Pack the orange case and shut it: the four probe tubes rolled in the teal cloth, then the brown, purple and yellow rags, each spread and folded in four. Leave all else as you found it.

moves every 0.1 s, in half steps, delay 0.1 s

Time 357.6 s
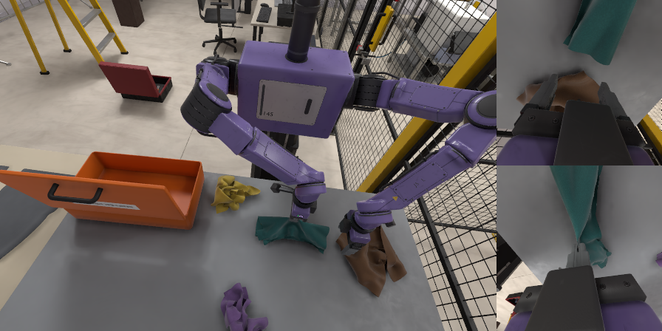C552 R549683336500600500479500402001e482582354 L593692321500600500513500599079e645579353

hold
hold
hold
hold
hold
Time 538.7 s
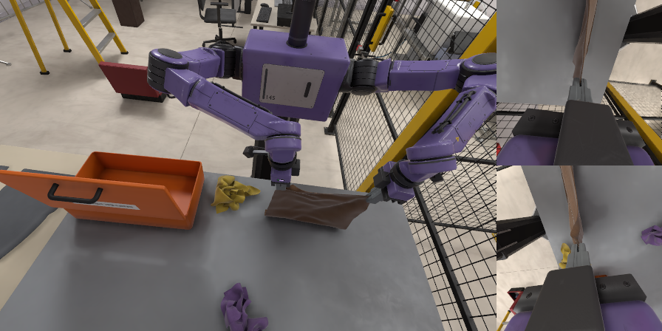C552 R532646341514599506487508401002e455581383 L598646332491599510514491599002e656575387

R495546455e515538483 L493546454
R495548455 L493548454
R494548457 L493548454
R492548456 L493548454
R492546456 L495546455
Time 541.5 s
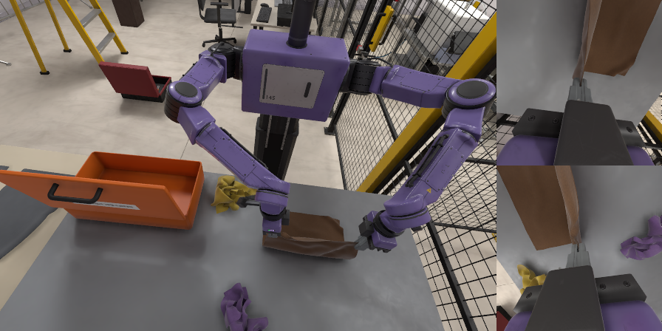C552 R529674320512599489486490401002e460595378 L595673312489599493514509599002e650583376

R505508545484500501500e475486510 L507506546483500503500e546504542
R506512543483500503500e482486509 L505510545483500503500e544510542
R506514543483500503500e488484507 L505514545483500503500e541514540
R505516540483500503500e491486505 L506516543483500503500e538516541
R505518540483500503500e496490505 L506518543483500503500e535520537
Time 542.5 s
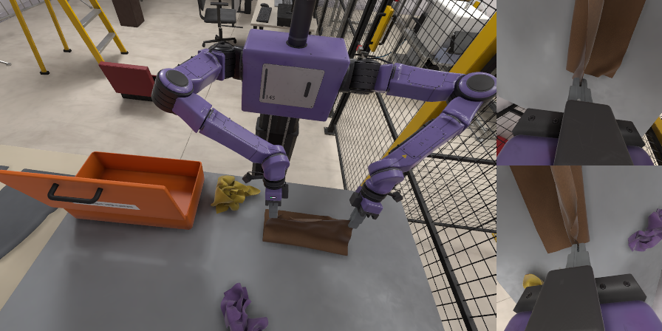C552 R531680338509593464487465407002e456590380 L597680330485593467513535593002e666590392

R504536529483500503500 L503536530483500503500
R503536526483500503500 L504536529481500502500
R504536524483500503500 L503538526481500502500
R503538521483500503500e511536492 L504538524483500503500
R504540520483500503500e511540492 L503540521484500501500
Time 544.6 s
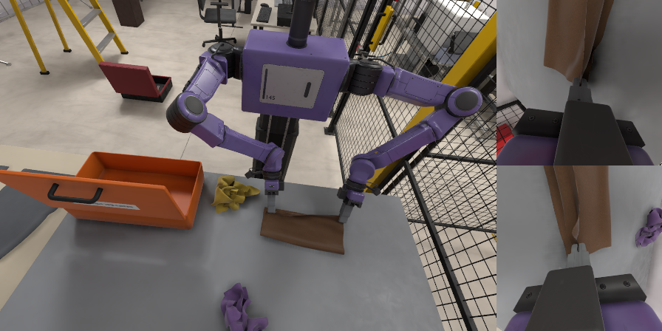C552 R533699351506579439488440421002e463605377 L599699342482580443511560579002e671604400

R497504514497500501500 L502502505
R497502510
hold
hold
hold
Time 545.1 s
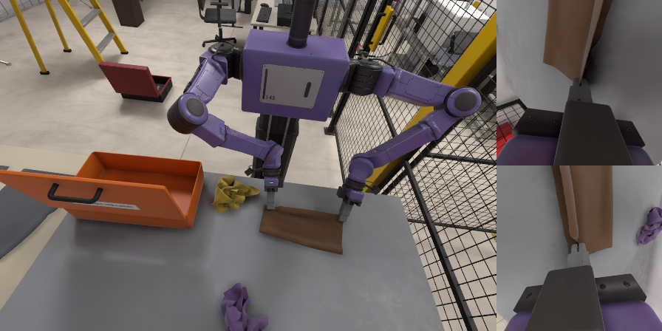C552 R532700354506578438489439422002e463606376 L599699343481579441511561578002e671605401

R500502500499500502510 L500500500500500500510
R500502500499500502511 L500500500499500502511
hold
R499500502
R500496504 L501496503
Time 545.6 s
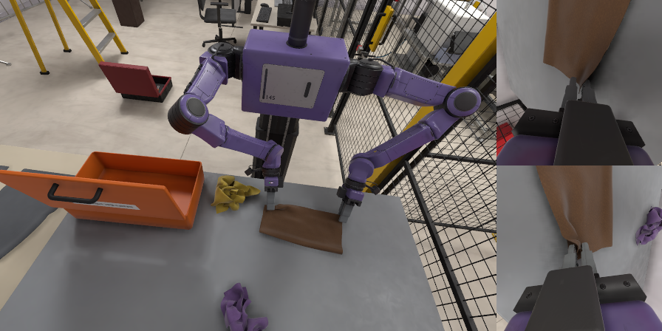C552 R532700354505578437489438422012e464606376 L599699343481578441511562578013e671605401

R498488508 L502494505501500498500
R499474515 L503488508
R500460522501502498506 L504482511
R506448525507510495500e488476503 L504472515e508502524
R511442519512520490510e489474504 L506466519500500500503e518512564
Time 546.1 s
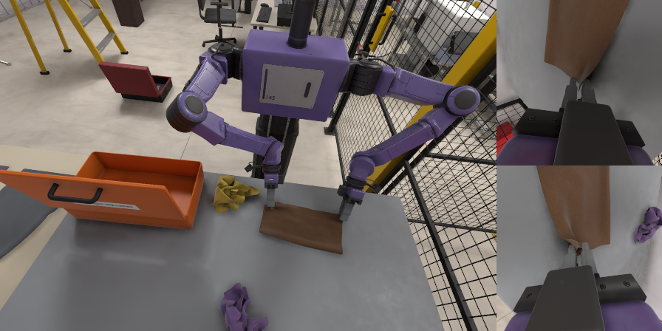C552 R532696357505578438489439422013e463604377 L600697344481579441511561578013e673605404

R517452506517528488500e495480502 L507462517504502502500e521524581
R521464494520532487504 L513464515510502503500e519532589
R523474489520532485500 L514464509512502503500e510524571
R522476486520532485504 L513468504516502503504
R520478485520532485500 L512472499516504503500
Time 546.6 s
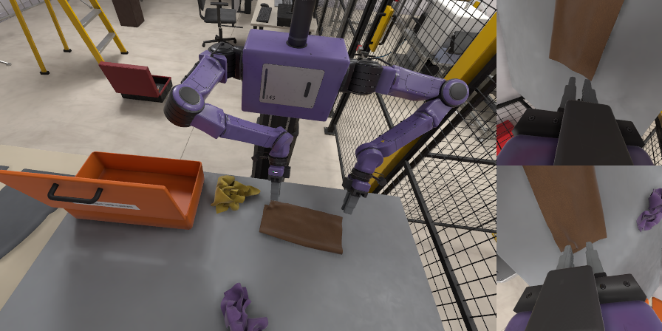C552 R536686358501585447468450419027e462600377 L602689348480581445511558581016e676610420

R522478486520532485503 L509478495518504504500
R522476486520534485500 L510482494518504504500
R524476487520534485504 L510482494518502504504
R525478485519534485500e505500498 L512482493519502502500
R523480485518534486500e512502497 L510482494519504502500
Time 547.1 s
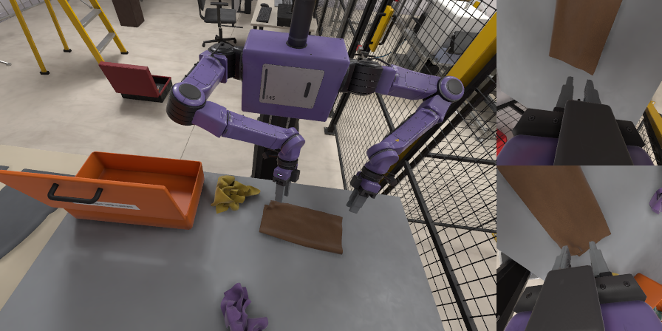C552 R541680355499592462442468425038e464597377 L604684347476587457512547588024e677610425

R521484484515534487500e515504496 L510482494518504504500
R520488481513536491503e522498495 L510482494518504504503
R520492481512538493500e529496494 L511480492518502504500
R523494480512538495500e529498494 L509480491518502504503
R523492480512538495500e534500494 L510478489518502504500
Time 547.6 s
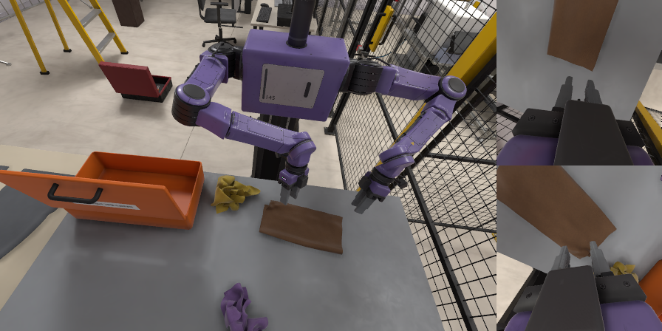C552 R546677351498596473421482441041e468597376 L607680346473592470513534593027e677609422

R521494479512538495504e531500495 L508478488517502506504
R521494479512540495500e526500497 L506478487519502507500
R521494479510540494500 L504476487519502507503
R523494480510538494500 L505474485519502507500
R523492480510538494503 L506474483516502508504
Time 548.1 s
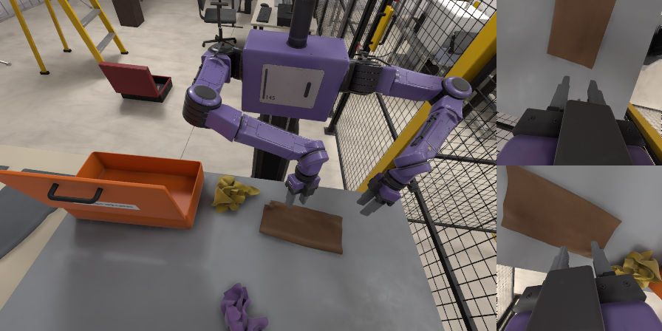C552 R551676347496599483406490467045e475597374 L609675343468593484513521597037e676607417

R523492480512538493500 L506474483516502508500
R523492480512538493500e528508498 L504472482516502508503
R524494478512538495500e527510500 L504472482516502508500
R523494480510538494500e530508499 L504474482516502508500
R519496483509534495500e524506501 L505478485514502507500
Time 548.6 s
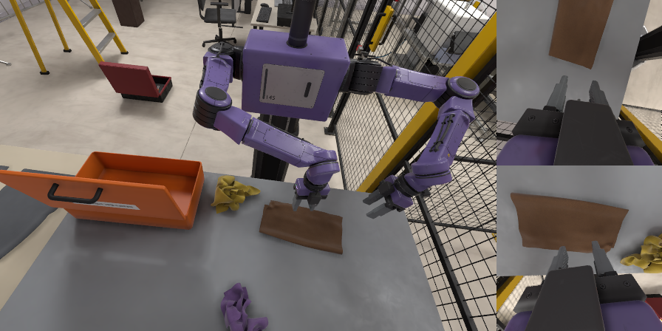C552 R557674341497600495400497499048e484598374 L610668339462592498514508599044e674602409

R516494486507528495503 L504482487513500506503
R512496490504518495500 L502486492509500504500
R505496494504512497500 L500490496505500503500
R502498496 L501496498
hold
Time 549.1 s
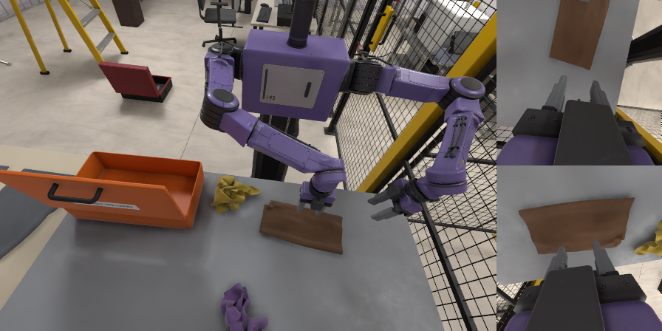C552 R560673339500600500401500516051e486599374 L611665337458591505514500599047e673600406

L500500500
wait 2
R500506500
R500512500
R501522498500502500500
R500532496500504500500
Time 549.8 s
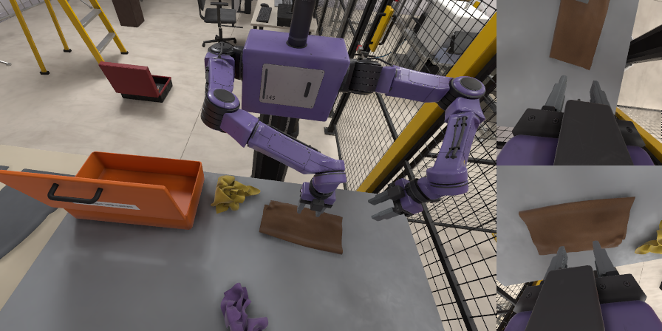C552 R560674338500600500401500517051e487599374 L611665336458591506514500599047e673600406

R501548494500506500500
R501560494498506499500e511536501
R501566494498506499500e513540502
R502566496498506499500e510546503
R500566496500506500500e513544504
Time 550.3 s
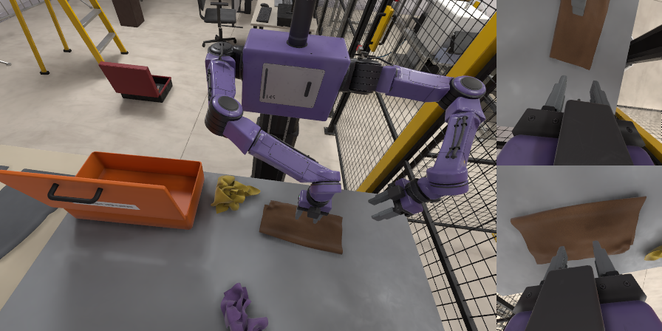C552 R560687337500600500402500522051e490607374 L611665336458591506514500599047e673599406

R502566496
R500556496
R501548498
R498532499
R500520500
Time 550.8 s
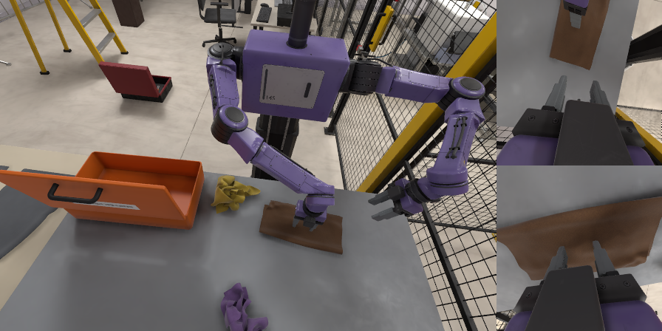C552 R560700336500600500403500524051e493614376 L611665336458591506514500599047e673600406

R500510500
hold
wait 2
R500500500
R500504500
R500506500
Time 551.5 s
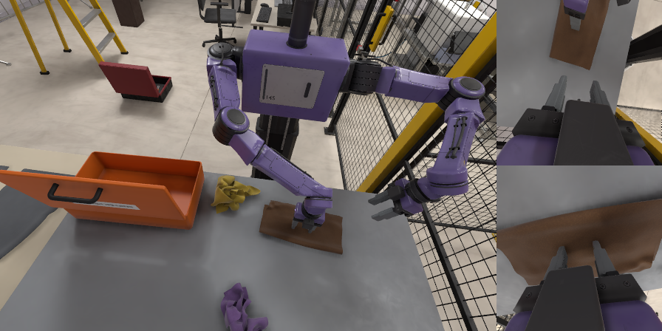C552 R561702336500600500403500524051e494615376 L611665336458591506514500599047e673600406

R499508502
R500506500500502500490
R499506502
R500506500500500500500
hold
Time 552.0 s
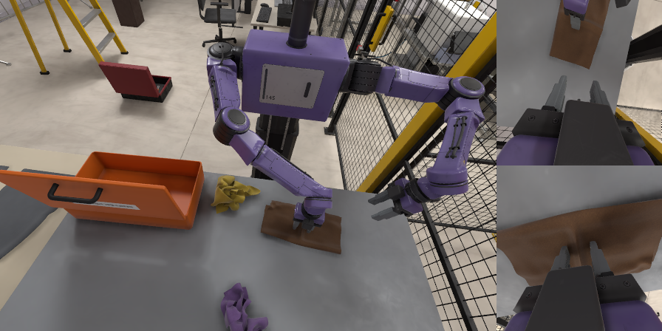C552 R561702336500600500403500524041e494616376 L611665337458591506514500599047e673600406

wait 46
R498506499500500500490
hold
hold
R497506501500500500497
hold
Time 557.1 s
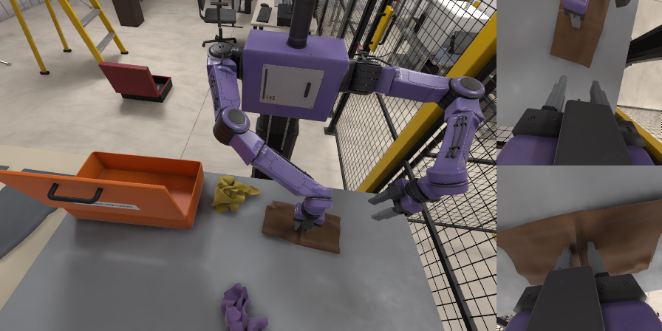C552 R561702336500600500403500524029e494615376 L611665337458591506514500599047e673600406

hold
R500506500500500500490
hold
hold
hold
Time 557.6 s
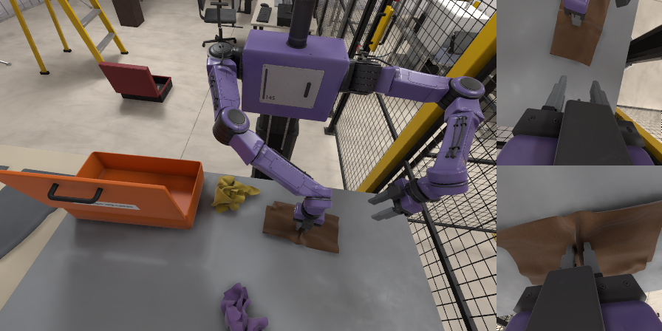C552 R561702336500600499403500524019e494615376 L611665337458591506514500599047e673600406

R500506500500500500490
hold
hold
hold
R498508499500500500495
R498506499500500500495
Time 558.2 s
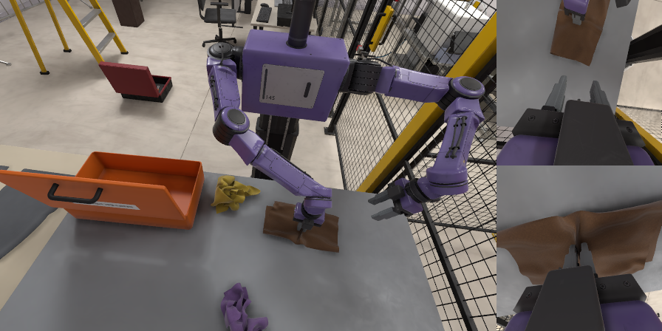C552 R561702336500600499403500524002e494615376 L611665337458591506514500599047e673600406

hold
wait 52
R497502501
R497496501
R498488499
R500480500
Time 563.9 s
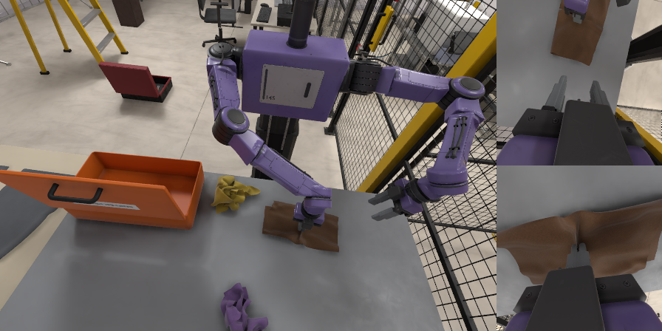C552 R560702336500600499403500524002e493615376 L611665336458591506514500599047e673600406

R500472500502500501500
R499468502
R500468500
R500468500
R500470500
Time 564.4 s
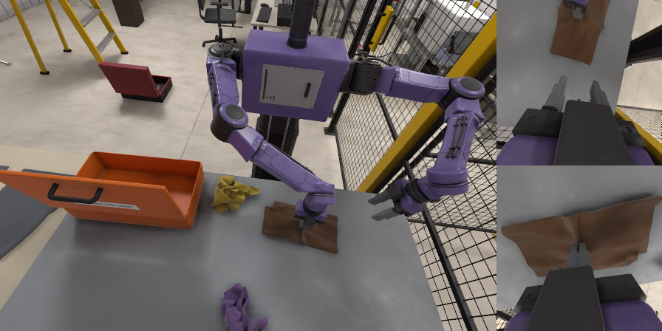C552 R561696336500600500403500524002e492611375 L611665336458591506514500599047e673600406

R498472499
R499478502
R500484500e496496500
R500490500e498504499
Re500502500
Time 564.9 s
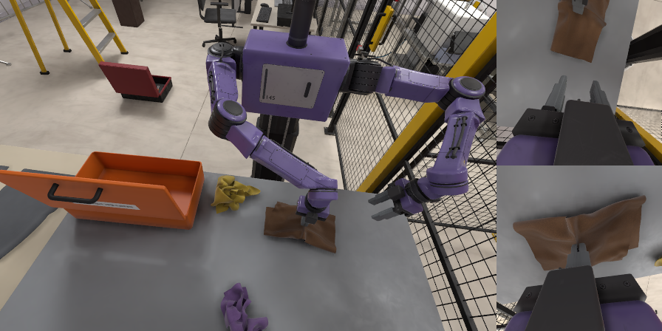C552 R560690336500600500403500524002e491607375 L611665336458591506514500599047e673600406

hold
hold
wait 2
R499500502
R500500504 B501500500
R500500509 B504500500
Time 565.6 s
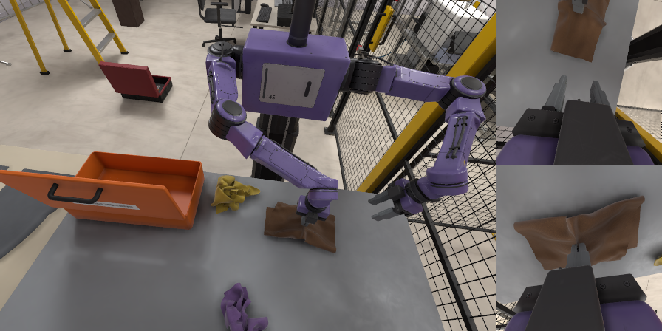C552 R560690336500600500403500524002e491608374 L611665336458591506514500599047e673599406

R502500514 B506500500
R503500517 B508500500
R502500523 B510500500
R502500528 B513500500
R502500532 B514500500
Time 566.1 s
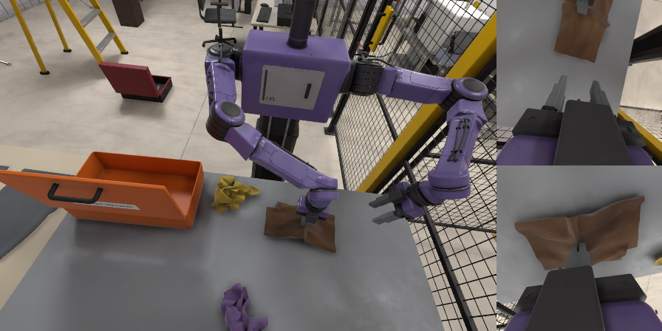C552 R561690336500600500403500524002e490606371 L610665333458591506514500599047e673599402

R504500533e489496499 B515500500
R505500536 B515500500
R504500538 B515500500
R504500538 B515500500
R505500536 B514500500
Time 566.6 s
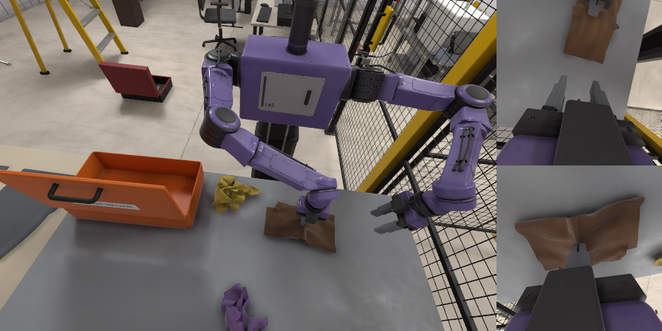C552 R560690336500600500403500524002e487605363 L609665325458591506514500599047e672600395

R505500531 B513500500
R504500529e498496499 B512500500
R503500526e498498499 B510500500
R502500519e500502500 B507500500
R502498514 B505500500
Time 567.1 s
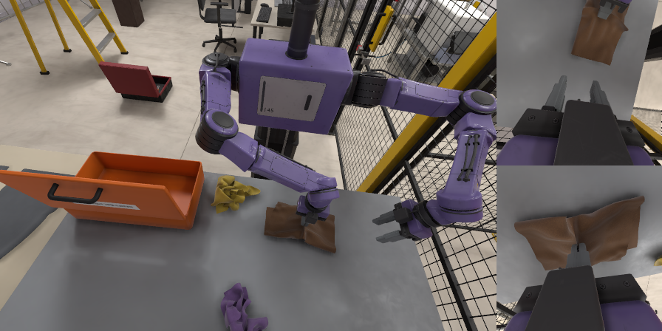C552 R560690336500600500403500524002e486603356 L608665318458591506514500599047e671600388

R500498509
hold
hold
hold
hold
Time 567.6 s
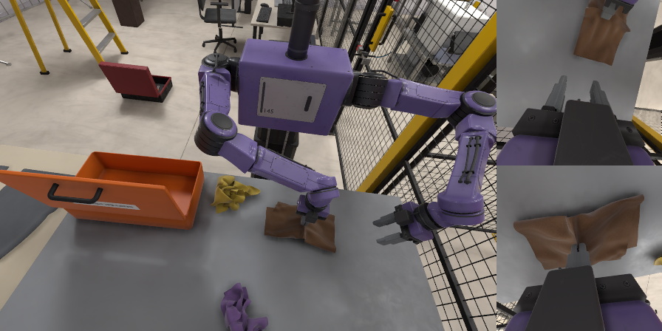C552 R560690337500600500403500524002e485603355 L608665317458591506514500599047e671600387

L496500498500502500500
L493500497500506500503
R500498500 L487500494502514501500
R500496500 L480502490501522503504
R500496500 L474504485503530504500
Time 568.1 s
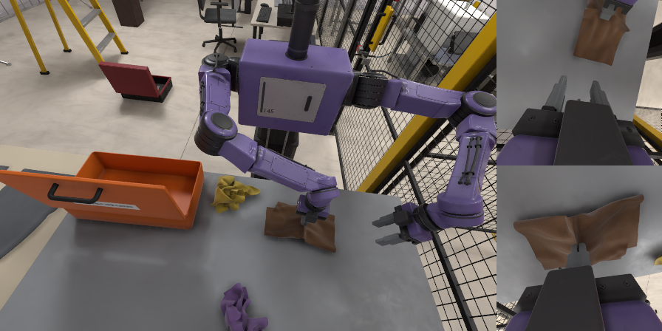C552 R560690337500600500403500524002e485603355 L607665317458590508518500598047e670599385

R500496500 L467504482503538504506
R500494500 L463502480505542504500
R498494499 L461502479504542506500
R498494499 L463502480504542506500
R500494500 L463504480502542505505
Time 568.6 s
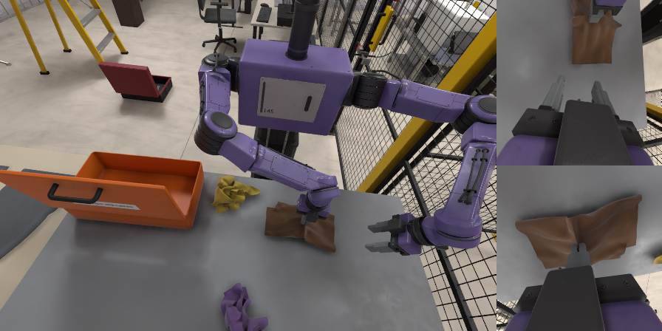C552 R561689337500600500403500524002e485602355 L600666313459589522545498589053e662594371

R500494500 L463504480502542505500
R499494502 L463504480502542505500
R499494502 L463502480504542506500
R500494500 L463504480505542504503
R500494500 L460504485505540504500
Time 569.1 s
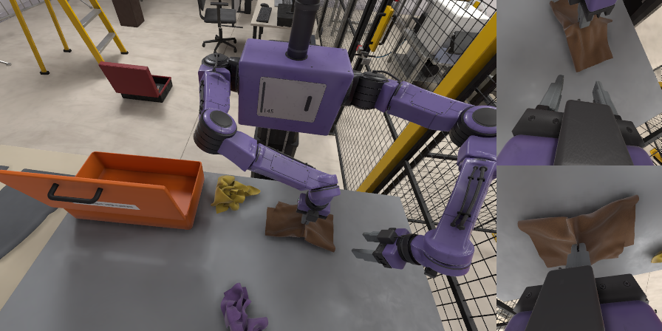C552 R560688337500600500403500524002e485601355 L591666308466586539574499567061e647593354

R500494500 L457506492505540504500
L454510504507542503500
R500494500 L449512513510542503500e440522464
R500494500 L446514520510540503500e439520466
R500494500 L443514521510540503503e435520469
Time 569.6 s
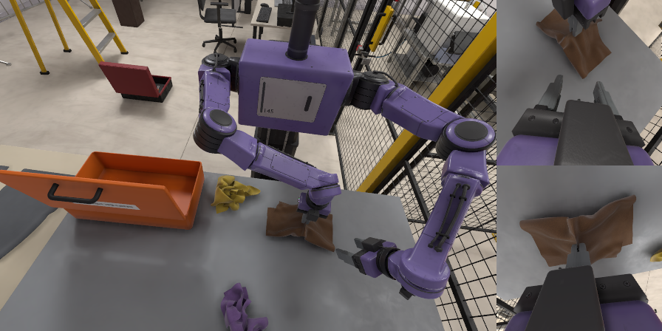C552 R561686337500600500403500524002e485600355 L581668307479582553592498539061e633597345

R500494500 L443514521511540501500
R499494502 L445514522513542502500
R498494499 L444514524513540502500
R498494499 L445514522513540502500
R500494500 L445514522511540501500
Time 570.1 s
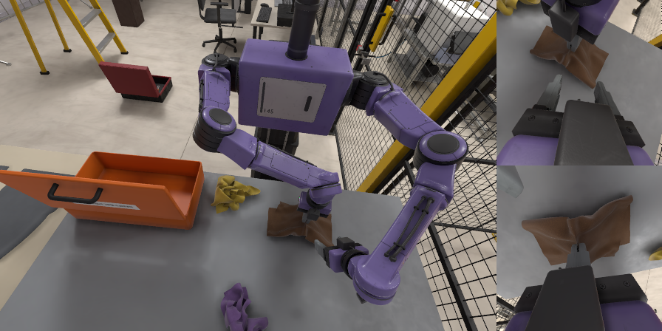C552 R560685337500600500403500524002e485599355 L568672312497577564600498508064e615601339

L446514520510540503500
R501496503 L452512517510536503500
R499496502 L460510514508530502500
R500496500 L473506509506520501500
L484504506504512502500
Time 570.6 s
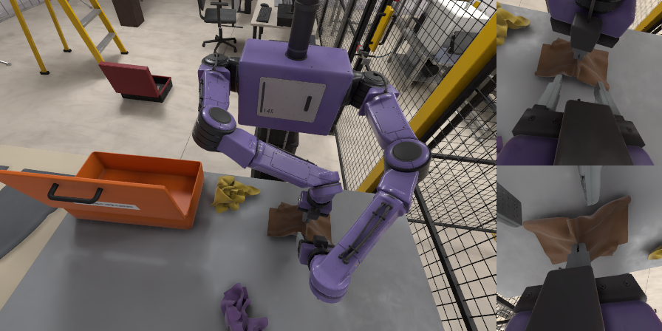C552 R560684337500600500403500524002e485599355 L558674316514572568598499481064e601605338

L494502504
L499502502500502500500
hold
hold
hold
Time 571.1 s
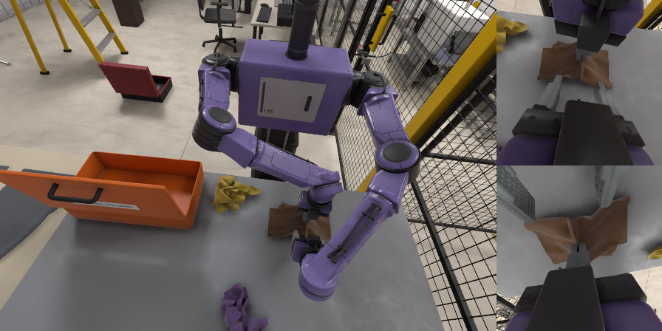C552 R561684337500600500403500524002e485599355 L556675317517571569597500476064e598606338

R499502502 L499502502
R500504500 L499504502500500500496
R500510500 L501510503
R500514500 L500516504500500500489
R499520502e498520499 L501524507
R500524500e503520499 L502530510500500500492
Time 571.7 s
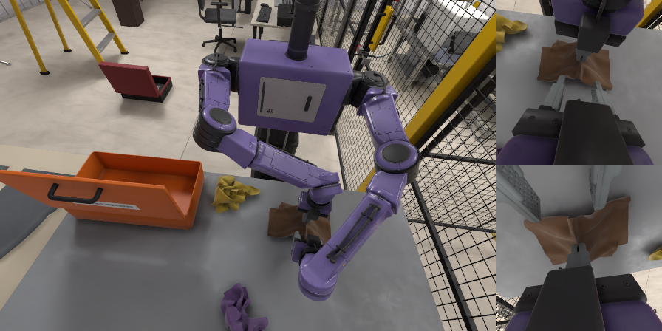C552 R560686337500600500403500524002e485600355 L556677317517571569597500476053e598607338

R500528500e501520498 L503534508
R500528500 L503534508500500500496
R501524503 L503530508
R499520502 L501522507
R499514502 L500516504
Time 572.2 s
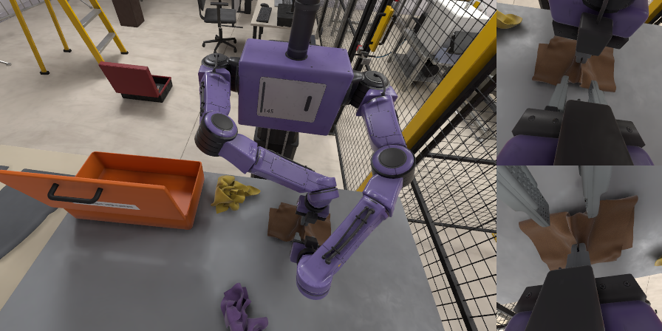C552 R561692337500600500403500524002e486604355 L556684319517570569597500476041e598611339

R500508500499500497500 L501510503
hold
hold
R500500500
hold
